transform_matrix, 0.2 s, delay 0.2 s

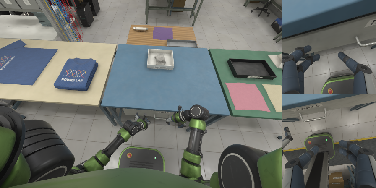R 351 -201 841, -2 0 -100, -6 -100 0, 53, tips 0 -35 145, 12 34 146, -12 34 146. L 416 20 727, 67 1 -74, -24 -94 -23, 57, tips 0 32 146, 12 -53 146, -12 -31 147. Base. Camera 117 6 1601, 51 5 -86, 9 -100 0
right matrix: 0.998 -0.057 -0.019 0.351 -0.057 -0.998 -0.003 -0.201 -0.019 0.004 -1.000 0.841; gripper: 0.053; thumb: 0.000 -0.035 0.145; index: 0.012 0.034 0.146; middle: -0.012 0.034 0.146
left matrix: 0.701 -0.242 0.671 0.416 -0.331 -0.944 0.005 0.020 0.632 -0.225 -0.742 0.727; gripper: 0.057; thumb: 0.000 0.032 0.146; index: 0.012 -0.053 0.146; middle: -0.012 -0.031 0.147
base: 0.000 0.000 0.000

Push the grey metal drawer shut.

right matrix: 0.998 -0.057 -0.018 0.350 -0.057 -0.998 -0.003 -0.200 -0.018 0.004 -1.000 0.841; gripper: 0.052; index: 0.012 0.035 0.146
left matrix: 0.853 -0.162 0.496 0.375 -0.187 -0.982 0.001 0.048 0.487 -0.093 -0.868 0.788; gripper: 0.050; thumb: 0.000 0.034 0.146; index: 0.012 -0.034 0.147; middle: -0.012 -0.033 0.146
base: 0.000 0.000 -0.001
